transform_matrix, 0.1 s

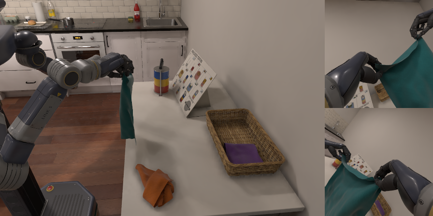R 552 -133 1260, 46 44 -77, 48 60 64, 0, tips 16 45 122, 24 54 124, 5 53 124, -11 43 56, -22 42 51. L 556 95 1166, 65 -60 -45, -52 8 -85, 0, tips 17 -45 122, 25 -56 125, 6 -53 124, -10 -43 56, -22 -42 51. Base. Camera 629 -875 1604, 7 83 -55, 100 -8 0
right matrix: -0.741 0.485 0.464 0.552 0.668 0.599 0.441 -0.133 -0.064 0.637 -0.768 1.260; gripper: 0.000; thumb: 0.016 0.045 0.122; index: 0.024 0.054 0.124; middle: 0.005 0.053 0.124; ring: -0.011 0.043 0.056; little: -0.022 0.042 0.051
left matrix: -0.552 -0.517 0.655 0.556 -0.793 0.081 -0.604 0.095 0.259 -0.852 -0.455 1.166; gripper: 0.000; thumb: 0.017 -0.045 0.122; index: 0.025 -0.056 0.125; middle: 0.006 -0.053 0.124; ring: -0.010 -0.043 0.056; little: -0.022 -0.042 0.051
base: 0.000 0.000 0.000

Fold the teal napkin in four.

right matrix: -0.705 0.513 0.490 0.549 0.708 0.550 0.443 -0.137 -0.042 0.659 -0.751 1.237; thumb: 0.017 0.058 0.117; index: 0.022 0.047 0.122; middle: 0.005 0.047 0.121; little: -0.021 0.041 0.051
left matrix: -0.559 -0.541 0.628 0.550 -0.809 0.190 -0.557 0.100 0.182 -0.819 -0.544 1.171; thumb: 0.017 -0.057 0.116; index: 0.022 -0.047 0.121; middle: 0.006 -0.048 0.121; ring: -0.011 -0.042 0.056; little: -0.021 -0.042 0.051
